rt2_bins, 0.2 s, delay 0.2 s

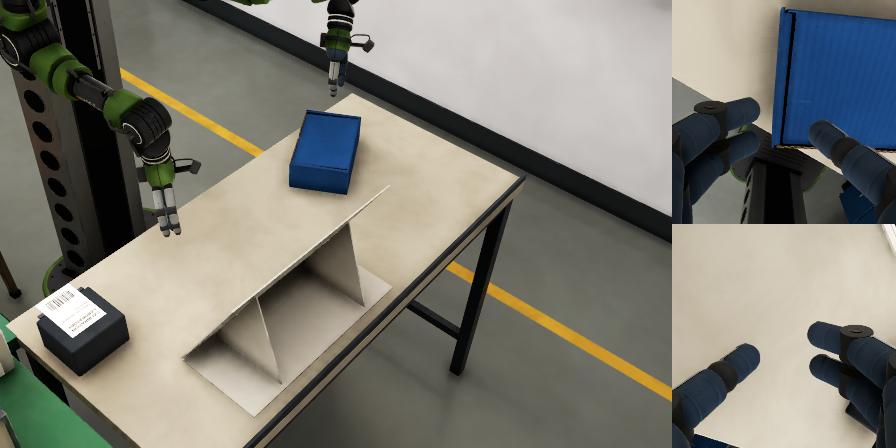R 413 -291 886, 41 -35 -84, 51 -68 53, 30, tips 0 -24 146, 12 23 147, -12 23 147. L 504 258 957, 1 -4 -100, 33 -94 5, 30, tips 0 24 146, 12 -23 146, -12 -22 147. Base. Camera 1201 -1172 2012, -30 65 -69, 88 47 5

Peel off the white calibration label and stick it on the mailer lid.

0 111 94 137 126 114 145 195 128 128 128 128 128 128 128 128 128 128 128 128 128 128 128 220 128 127 128 128 130 128 128 129 128 128 128 128
